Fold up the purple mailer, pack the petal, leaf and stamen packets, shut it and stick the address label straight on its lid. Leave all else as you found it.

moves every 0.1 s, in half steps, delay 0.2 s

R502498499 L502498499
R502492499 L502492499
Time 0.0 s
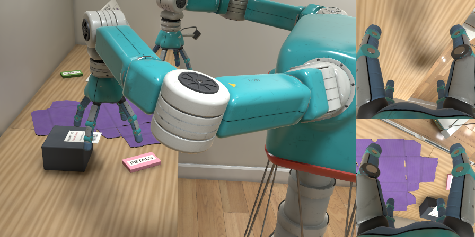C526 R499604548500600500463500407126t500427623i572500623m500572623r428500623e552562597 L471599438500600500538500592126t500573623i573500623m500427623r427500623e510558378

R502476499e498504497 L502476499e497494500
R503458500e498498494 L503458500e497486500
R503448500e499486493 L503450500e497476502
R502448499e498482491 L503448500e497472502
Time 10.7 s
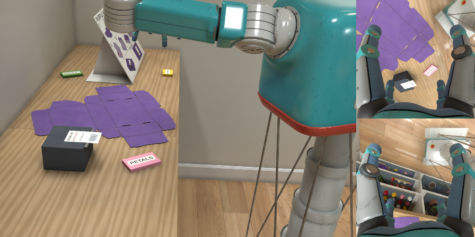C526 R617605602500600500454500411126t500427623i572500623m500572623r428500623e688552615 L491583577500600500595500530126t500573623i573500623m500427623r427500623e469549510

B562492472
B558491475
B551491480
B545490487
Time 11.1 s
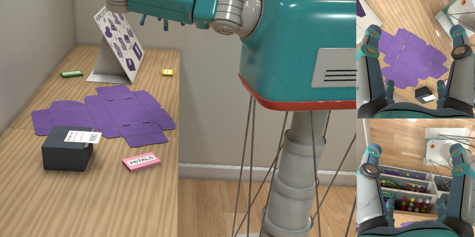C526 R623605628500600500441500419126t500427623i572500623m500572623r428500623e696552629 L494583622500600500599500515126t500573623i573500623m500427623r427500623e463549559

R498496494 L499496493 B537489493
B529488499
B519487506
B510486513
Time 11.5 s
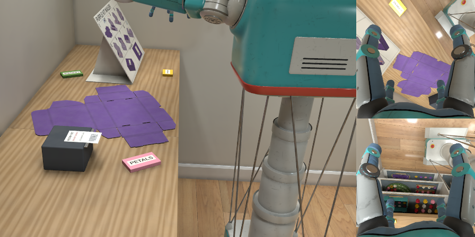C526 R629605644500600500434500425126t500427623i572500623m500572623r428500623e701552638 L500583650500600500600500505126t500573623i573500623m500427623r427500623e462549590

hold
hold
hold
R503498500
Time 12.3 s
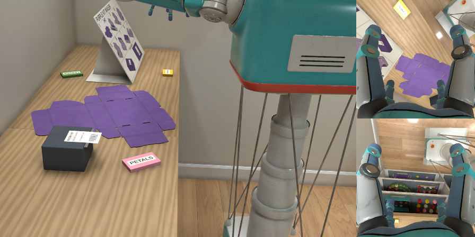C526 R627605647500600500436500423126t500427623i572500623m500572623r428500623e699552643 L497583650500600500600500508126t500573623i573500623m500427623r427500623e462549589

hold
B500500501
B501500505
B501500513
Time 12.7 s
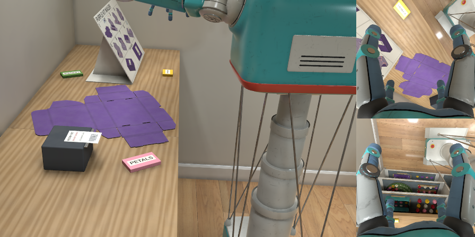C526 R627605647500600500436500423126t500427623i572500623m500572623r428500623e699552643 L497583650500600500600500508126t500573623i573500623m500427623r427500623e462549589

B501500522
B502501529
L499498496 B503502534
R498498501 B504503540
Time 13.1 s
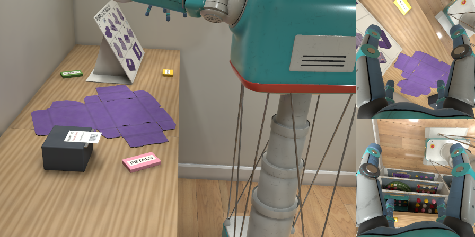C526 R622605648500600500440500420126t500427623i572500623m500572623r428500623e694552649 L493583645500600500599500513126t500573623i573500623m500427623r427500623e460549583

L498498501 B505504546
B506505552
L499498498 B506507555
B507509558
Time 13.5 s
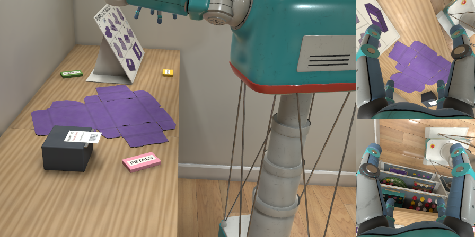C526 R610605653500600500452500412126t500427623i572500623m500572623r428500623e681552663 L482583631500600500596500527126t500573623i573500623m500427623r427500623e459549565

B507511560
B508513562
R499498498 B509516562
B510518567
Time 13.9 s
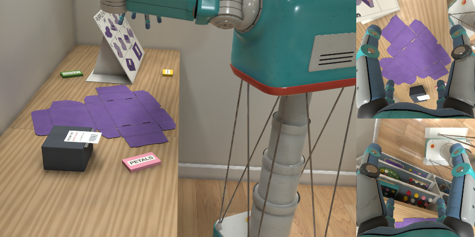C526 R591605655500600500471500404126t500427623i572500623m500572623r428500623e658552680 L470583608500600500589500546126t500573623i573500623m500427623r427500623e461549538

L499498498 B511520568
B512522565
B512525562
B512527563
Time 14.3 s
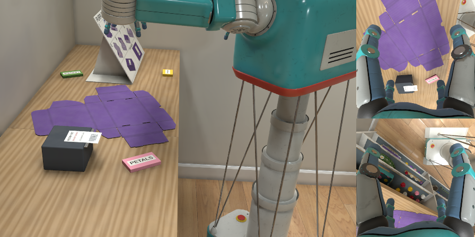C526 R566605654500600500496500400126t500427623i572500623m500572623r428500623e626553695 L462583577500600500574500567126t500573623i573500623m500427623r427500623e471549508

B512530562
L499498498 B512532560
B511534560
B510537559
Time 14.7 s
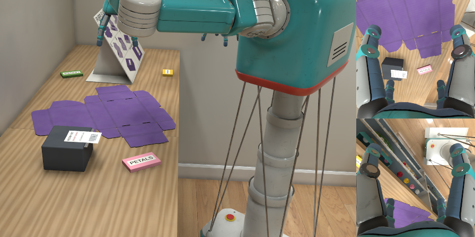C526 R543605648500600500521500402126t500427623i572500623m500572623r428500623e590553702 L461583548500600500556500583126t500573623i573500623m500427623r427500623e486549483

B509539556
B509542553
B508544550
R499498498 B507547546
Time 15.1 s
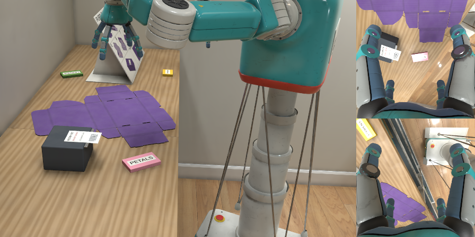C526 R523605637500600500543500410126t500427623i572500623m500572623r428500623e556553701 L466583521500600500535500594126t500573623i573500623m500427623r427500623e505549463

B507549541
B506551536
B504553531
B503555526
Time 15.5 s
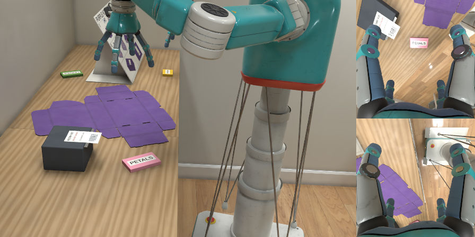C526 R507605625500600500559500419126t500427623i572500623m500572623r428500623e528553694 L473583500500600500516500599126t500573623i573500623m500427623r427500623e523549451

B503557519
B502559513
B500560507
L500498500 B498561500
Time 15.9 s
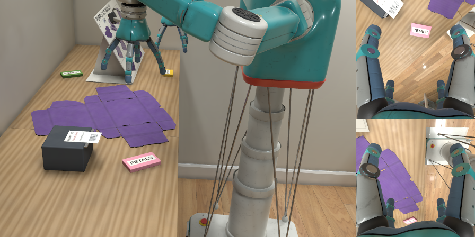C526 R498605616500600500569500427126t500427623i572500623m500572623r428500623e510553687 L480583488500600500504500600126t500573623i573500623m500427623r427500623e536549445

R505496503 B498562495
R505496503 B497562500
hold
R502498499
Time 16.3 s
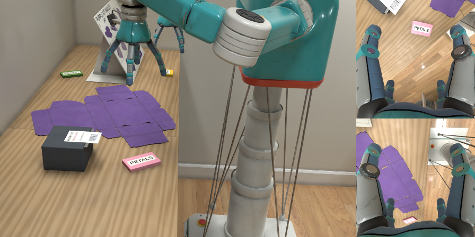C526 R497605616500600500568500427126t500427623i572500623m500572623r428500623e509552688 L479583488500600500504500600126t500573623i573500623m500427623r427500623e535549446

hold
hold
hold
hold
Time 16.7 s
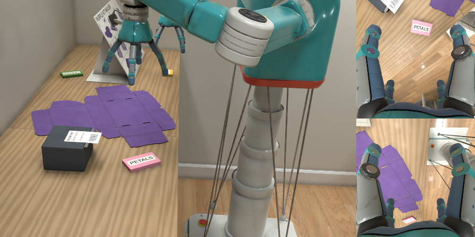C526 R497605614500600500571500429126t500427623i572500623m500572623r428500623e507553685 L482583485500600500501500600126t500573623i573500623m500427623r427500623e539549445

hold
L504496502
hold
Rt500501500i499500500m500499500r501500500 Lt500499500i499500500m500501500r501500500 B500500500
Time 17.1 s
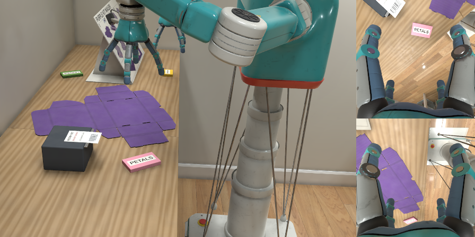C526 R499605617500600500567500426126t500427623i572500623m500572623r428500623e512553688 L478583490500600500506500600126t500573623i573500623m500427623r427500623e533549446

R497498500t500509500i491500500m500491500r509500500 L500500500500496500500t500491500i491500500m500509500r509500500
R494502505501500502500t500512500i488500500m500488500r512500500 L494504512498492501500t500488500i488500500m500512500r512500500
R488504501501498504500t500511500i489500500m500489500r511500500 L499506511500484503500t500489500i489500500m500511500r511500500
R488502494501496504500t500508499i490500499m500490499r510500499 L504508505499476506500t500492500i489500500m500511500r511500500
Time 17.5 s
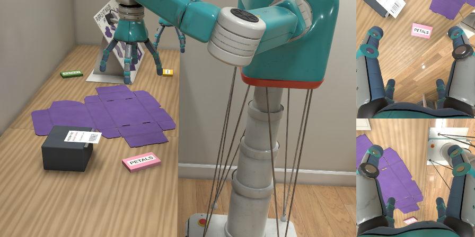C526 R497605618500600500568501426116t500435624i564500624m500564624r436500624e511553688 L477584491500600499502501600116t500565624i565500624m500435624r435500624e533549447

R481504495501496504500t500506500i489500500m500489500r511500500 L501514507499470506500t500494500i489500500m500511500r511500500
R472506497502496506500t500505500i489500500m500489500r511500500 L496518514498466504500t500495500i489500500m500511500r511500500
R469508496503494508500t500505500i488500500m500488500r512500500 L496520514499462506500t500495500i489500500m500511500r511500500
R468508495502492509500t500507500i489500500m500489500r511500500 L498522514501458507500t500494500i489500500m500511500r511500500
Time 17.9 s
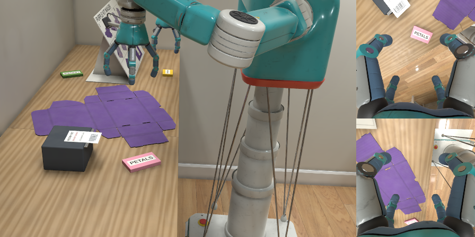C526 R493607617496600502570504428094t500444623i552500623m500552623r448500623e510553686 L477587492496600498481501598094t500555624i552500624m500448624r448500624e532551447

R468508495502492509500t500508500i489500500m500489500r511500500 L500520516501458507500t500492500i489500500m500511500r511500500
R466510496503494508500t500509500i488500500m500488500r512500500 L497520515501460507500t500491500i488500500m500512500r512500500
R465510494503494508500t500508500i488500500m500488500r512500500 L496520514501460507500t500491500i488500500m500512500r512500500
R465510494502494509500t500509500i487500500m500487500r513500500 L497522515501458507500t500491500i487500500m500513500r513500500
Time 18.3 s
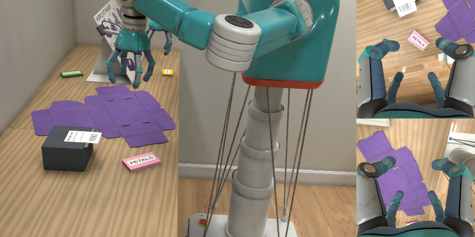C526 R485609616490599503573510432072t500453623i539500623m500539623r461500623e509554684 L476592495492600497452499588073t500547624i539500624m500461624r461500624e532553447

R466510496502494509500t500512500i487500500m500487500r513500500 L497520515502458509500t500488500i487500500m500513500r513500500
R466510496503492508500t500512500i487500500m500487500r513500500 L497520515502458509500t500488500i487500500m500513500r513500500
R466510496505492509500t500512500i487500500m500487500r513500500 L497520515502458509500t500487499i487500499m500513499r513500499
R466510496503494510500t500513499i494500499m500494499r506500499 L497522515503460508500t500487499i493500499m500507499r507500499
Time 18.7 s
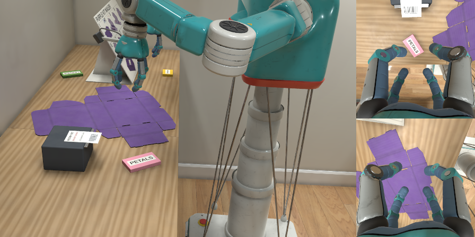C526 R477612615484599505576515437044t500467623i524500624m500524624r476500624e508555681 L475598499487599495427494568045t500534624i525500624m500475624r475500624e530556449

R466510496502494509500t500513499i494500499m500494499r506500499 L497520515505460509500t500487499i494500499m500506499r506500499
R465510494503494508500t500510500i498500499m500498499r502500499 L497520515505458509500t500491500i498500500m500502500r502500500
R465510494503494508500t500504498i488500496m500488496r512500496 L498520514505458509500t500496498i489500496m500511496r511500496
R465508494505492509500t500502500i498500500m500498500r502500500 L498522514505460509500t500498500i498500500m500502500r502500500
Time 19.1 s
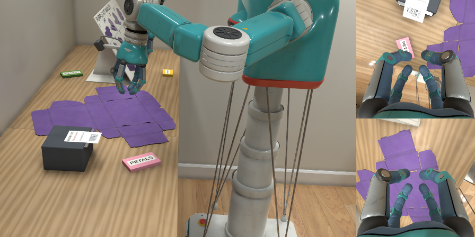C526 R469615614478597507577522441021t500481623i516500623m500516623r484500623e507556678 L473603502483598493410487542021t500519623i516500623m500484623r484500623e528560450

R466508496505492509500t500505498i494500497m500494497r506500497 L497522515505460509500t500495498i493500497m500507497r507500497
R465510494503494508500t500512495i488500492m500488492r512500492 L498520514506458511500t500489495i487500492m500513492r513500492
R465510494503494508500t500499500i500500501m500500501r500500501 L498520514506460511500t500501501i501500501m500499501r499500501
R466510496505492509500t500502499i495500498m500495498r505500498 L497520515507460509500t500498499i496500498m500504498r504500498
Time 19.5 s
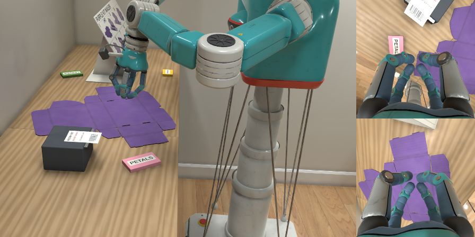C526 R461617613472596508579528446007t500488620i508500619m500508619r492500619e506557674 L472608505478597491403480512007t500512620i508500620m500492620r492500620e526564452

R466510496505492509500t500494504i507500504m500507504r493500504 L497520515507460509500t500504503i508500504m500493503r492500504
R465510494503494508500t500501501i499500500m500499500r501500500 L497522515507460512500t500499500i499500500m500501500r501500500
R465508494503494508500t500498502i507500503m500506502r493500503 L497522515509460511500t500496498i494500497m500507497r506500497
R466508496505494509500 L497520515509460511500t500501501i504500502m500496502r496500502
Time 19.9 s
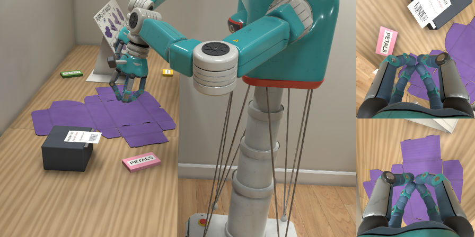C526 R452620612466593510580535451011t500486622i510500621m500511622r490500621e505559670 L471613509474596489406472481011t500513622i511500621m500489621r489500621e525570454

R466510496506494508500 L497520515509460511500
R465510494506494508500i502500501m500502501r498500501 L497520515509460511500
R465510494505494509500 L498520514510460513500
R466508496505494509500 L498522514511460511500
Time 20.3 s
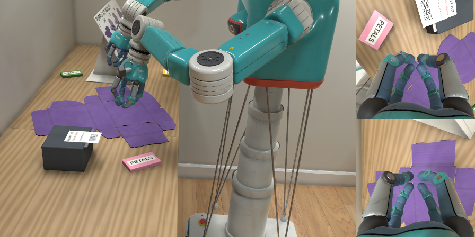C526 R444623611460591512580541456015t500486623i514500623m500514623r486500623e504560665 L470618512470594487418467452014t500514622i513500623m500487623r487500623e524576457

R466508496505494506500 L497520515511462511500
R465508494505494506500 L497520515510462513500
R469510493503494508500 L497520515510462513500
R472508497503494508500 L498520514511464511500
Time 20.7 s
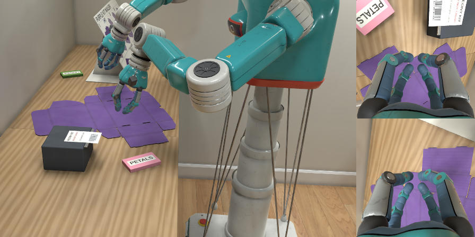C526 R436625610455588513579547461016t500485623i515500623m500515623r485500623e504562659 L468623515465593486439466428015t500514623i514500623m500486623r486500623e524582461

R476506499505496506500 L498516514510468510500
R482504496504496505500 L499514511509474508500
R485502497 L499510508508480507500
R489500499502498503500 L499506506505486506500
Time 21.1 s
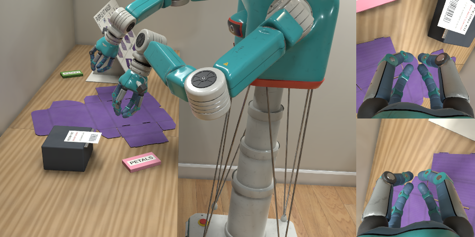C526 R431627609450586514579551466016t500485623i515500623m500515623r485500623e504564655 L467627518463591484461469413015t500514623i514500623m500486623r486500623e524589464

R494498499 L500502503504490505500
L503500500501496502500
hold
hold
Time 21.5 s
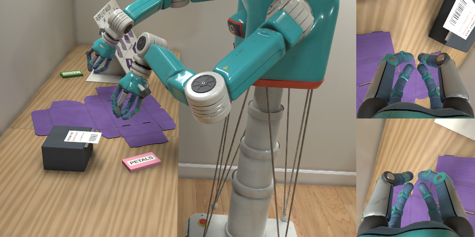C526 R429628609449585515578553467016t500485623i515500623m500515623r485500623e504564653 L467629519461591484469470410015t500514623i514500623m500486623r486500623e524591465

hold
hold
hold
L503494500
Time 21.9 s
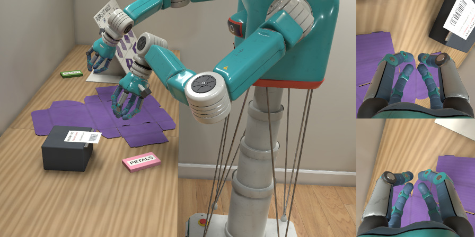C526 R429628609449585515578553467016t500485623i515500623m500515623r485500623e504564653 L467629519461591483468470410015t500514623i514500623m500486623r486500623e524590465

hold
hold
hold
Le494480492
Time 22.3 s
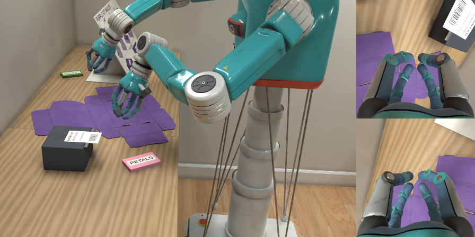C526 R429628609449585515578553467016t500485623i515500623m500515623r485500623e504564653 L467628519461591483468470410015t500514623i514500623m500486623r486500623e524590465

Le485456487
Le480444485
Le480444488
L500496500e481444492
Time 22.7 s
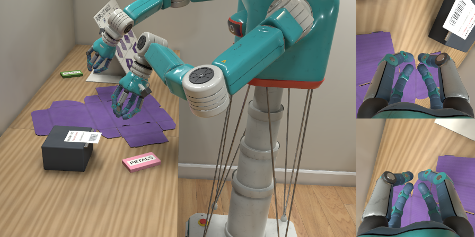C526 R429628609449585515578553467016t500485623i515500623m500515623r485500623e504564653 L467629519461591483469470410015t500514623i514500623m500486623r486500623e522583463

Le482444494
Le485448497
hold
hold
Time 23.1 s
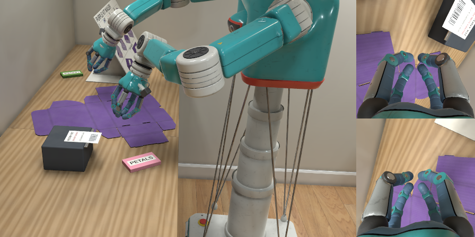C526 R429628609449585515578553467016t500485623i515500623m500515623r485500623e504564653 L467629518461591483469470410015t500514623i514500623m500486623r486500623e518571462

L503498500
hold
hold
R500522500 L503522500
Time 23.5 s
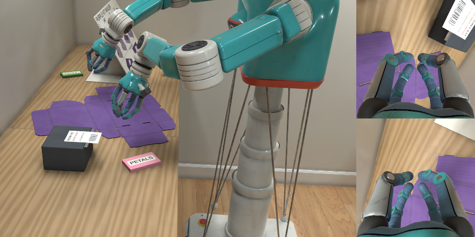C526 R429628609449585515578553467016t500485623i515500623m500515623r485500623e504564653 L467628519461591483469470410015t500514623i514500623m500486623r486500623e517570462

R497550500 L502550499
R494572499500498500500 L500572500e503536510
R494576499 L500578500e503538513
R498564501 L503566500e504534512
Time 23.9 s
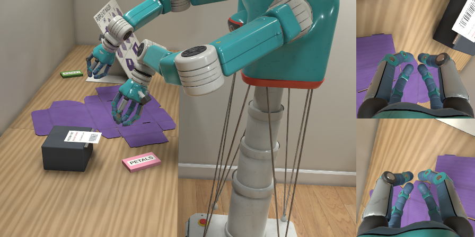C526 R428638609449585514578553467016t500485623i515500623m500515623r485500623e505570650 L467638519461591483469470410015t500514623i514500623m500486623r486500623e518575463

R500544500 L502544499
R500530500 L502530499
R503526500 L503526500
R503514500 L503514500
